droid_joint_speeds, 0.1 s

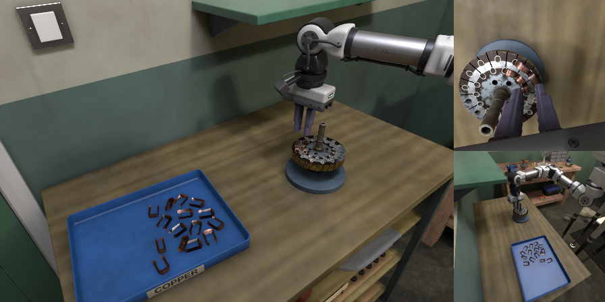R joints 54 104 -87 94 -75 91 -80, 771 -47 131, 1 2 -100, 86 51 1, 17. Torso joints 562. Base. Camera 202 284 522, 79 -18 -58, -26 -97 -5

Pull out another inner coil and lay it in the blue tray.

[0.04, -0.10, -0.14, -0.04, -0.09, -0.04, -0.13, 0.85, 0.000, 0.000, 0.000, 0.00]
